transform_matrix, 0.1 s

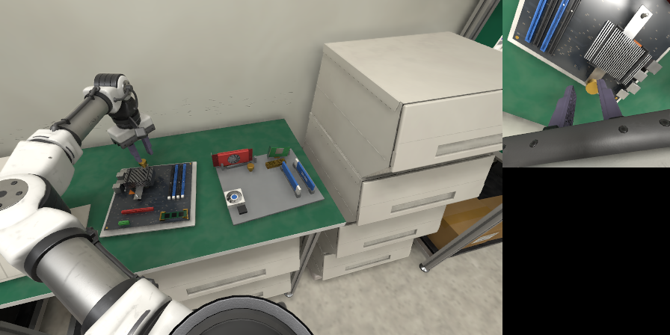R 819 271 92, 0 0 -100, -76 65 0, 32. Base. Camera 249 -8 597, 69 -7 -72, -10 -99 0
matrix: -0.654 -0.756 0.000 0.819 -0.756 0.654 -0.001 0.271 0.001 0.000 -1.000 0.092; gripper: 0.032
base: 0.000 0.000 0.000

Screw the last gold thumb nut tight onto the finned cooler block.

matrix: -0.381 -0.925 0.000 0.815 -0.925 0.381 -0.001 0.216 0.001 0.000 -1.000 0.107; gripper: 0.036
